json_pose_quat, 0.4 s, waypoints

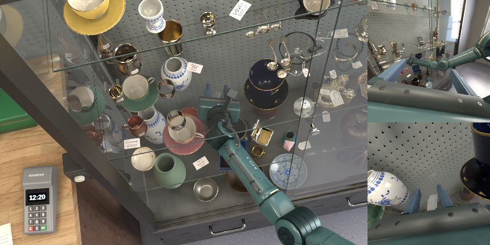R 720 -491 36, 54 -68 -49, -83 -50 -22, 41. L 398 44 309, 10 -99 -7, -96 -8 -28, 110. Camera 277 2 1389, 32 -24 -92, -81 -57 -13
{"right": {"position": [0.720, -0.491, 0.036], "rotation": [0.159, 0.722, -0.472, 0.481], "gripper": 0.041}, "left": {"position": [0.398, 0.044, 0.309], "rotation": [0.381, 0.467, -0.563, 0.566], "gripper": 0.110}}

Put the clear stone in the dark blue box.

{"right": {"position": [0.716, -0.478, 0.019], "rotation": [0.172, 0.788, -0.423, 0.414]}}
